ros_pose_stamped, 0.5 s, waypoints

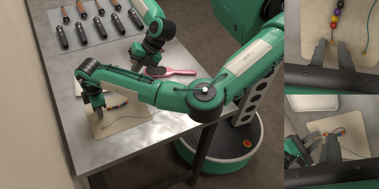R 562 82 118, 55 -2 -84, -83 10 -55, 0. L 718 139 22, 0 0 -100, -8 100 0, 24. Base. Camera 716 741 789, -18 -62 -76, -95 31 -3
right_pose: {position: {x: 0.5623, y: 0.0822, z: 0.1181}, orientation: {x: -0.642, y: 0.711, z: -0.200, w: 0.204}}
right_gripper: {position: 0.0000}
left_pose: {position: {x: 0.7176, y: 0.1388, z: 0.0222}, orientation: {x: -0.042, y: 0.999, z: -0.001, w: 0.002}}
left_gripper: {position: 0.0238}
base: {forward: 0.0000, left: 0.0000, turn_left: 0.000}

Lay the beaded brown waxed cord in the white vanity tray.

right_pose: {position: {x: 0.5624, y: 0.0823, z: 0.1181}, orientation: {x: -0.642, y: 0.711, z: -0.200, w: 0.204}}
right_gripper: {position: 0.0002}
left_pose: {position: {x: 0.7177, y: 0.1390, z: 0.0175}, orientation: {x: -0.042, y: 0.999, z: -0.001, w: 0.002}}
left_gripper: {position: 0.0000}
base: {forward: 0.0009, left: -0.0005, turn_left: -0.001}
